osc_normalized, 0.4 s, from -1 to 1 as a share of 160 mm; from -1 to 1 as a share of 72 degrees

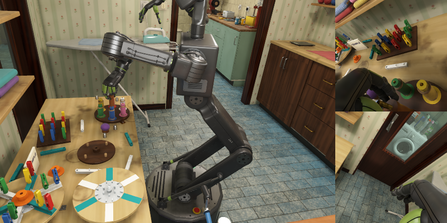R 287 -401 1207, 0 0 -100, 100 0 0, 96, tips 15 -12 123, 21 106 124, 4 106 125, -13 107 122, -28 104 102. L 433 38 892, 0 0 -100, -57 -82 0, 21, tips 16 -29 124, 24 -64 125, 6 -64 125, -10 -40 64, -21 -40 58. Base. Camera 106 1141 1437, 2 -87 -49, -100 -6 5

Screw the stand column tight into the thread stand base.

[-0.004, 0.001, 0.001, 0.000, 0.000, 0.000, -1.00, 0.000, 0.000, 0.000, 0.000, 0.000, 0.000, 0.000, 0.000, 0.000, 0.000, 0.000, 0.000, 0.000, 0.000, 0.000, -0.002, 0.002, -0.002, 0.002, 0.003, -0.631, 0.90, -0.003, -0.029, -0.012, -0.004, 0.021, -0.006, 0.001, 0.017, -0.005, 0.001, 0.000, -0.023, 0.002, 0.000, -0.015, 0.000, 0.000, 0.000]
